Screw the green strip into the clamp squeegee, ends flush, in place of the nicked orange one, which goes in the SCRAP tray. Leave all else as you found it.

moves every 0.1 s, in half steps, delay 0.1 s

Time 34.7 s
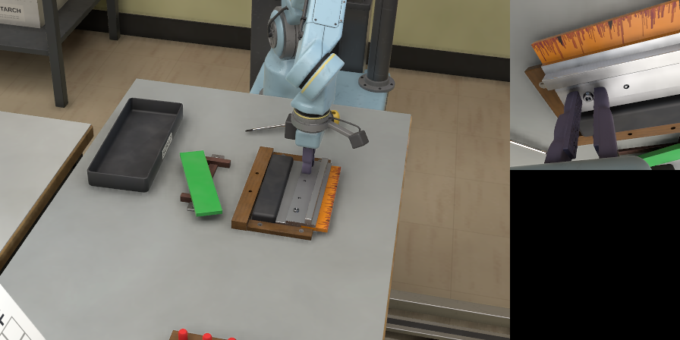C535 R528724564500600500464500407014e540627631

R495502504500614500500
R496500505500614500500
R498500507500616500500
R499500508500614500500
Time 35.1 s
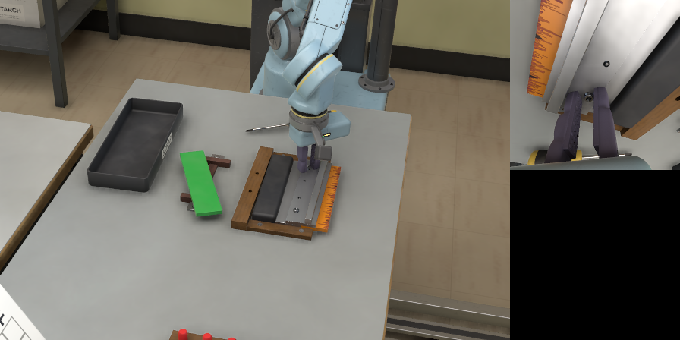C535 R527725565499600500405499468014e547629631

R500500507500612500500
R502500506500614500500
R504500505500594500500
R504502502500548500500
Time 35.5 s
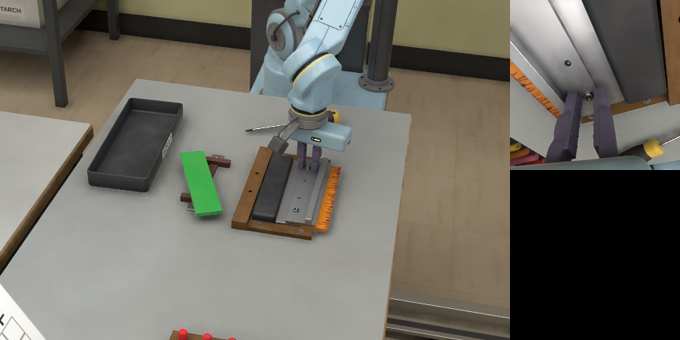C535 R527724567500600500413499549014e557632630

R502500499500512500494
hold
hold
hold
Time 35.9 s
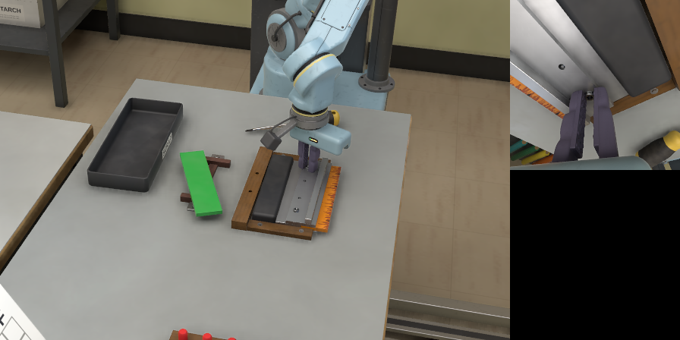C535 R527724567500600500419500559010e560633630

R500502500500478500500
R499502498500434500500
R499500496500398500500
R499500496500386500500
